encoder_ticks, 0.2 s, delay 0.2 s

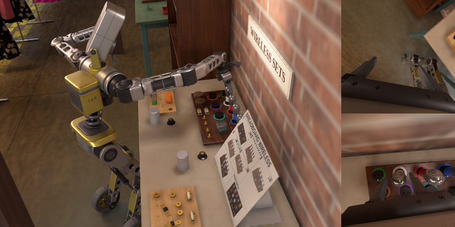R joints 97 32 -107 50 -87 73 -136, 640 -323 128, 23 -11 -97, -43 -90 0, 58. L joints 109 93 -91 128 -80 104 -143, 290 370 193, 0 0 -100, 0 -100 0, 110. Torso joints 373. Base. Camera -650 -1531 1216, 48 66 -58, 78 -63 -7
3154,2411,834,2619,1053,2882,500,58,3283,3105,1010,3508,1140,3231,418,110,373,0,0,2048

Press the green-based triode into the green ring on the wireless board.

3247,2473,819,2888,999,2934,742,58,3282,3105,1010,3508,1140,3231,418,110,373,0,0,2048
